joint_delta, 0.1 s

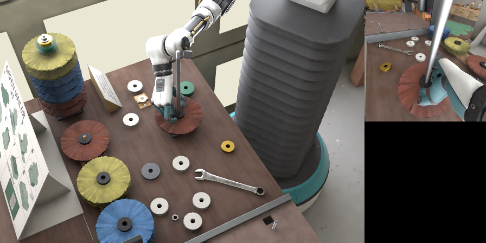R joints -1 20 105 50 -65 2, 433 -204 54, -7 50 -87, 98 17 2, 29, tips 17 17 107, 16 77 108, 6 44 74, -10 41 66, -22 39 60. Torso joints 390. Base. Camera 1187 284 1242, -50 -32 -81, -53 85 0

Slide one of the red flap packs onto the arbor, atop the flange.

R500508502506500503501t499500500i500499500m500500500r500500500l500500500 B500500500
